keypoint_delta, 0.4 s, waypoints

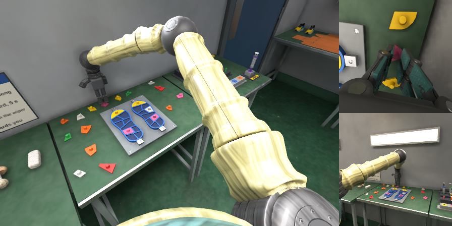R -377 580 731, -1 100 -2, -48 1 87, 18. Base. Camera 1482, 0 69 73, 100 0 0

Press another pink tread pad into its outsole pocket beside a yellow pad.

R500517501492501515509501484 B500500500
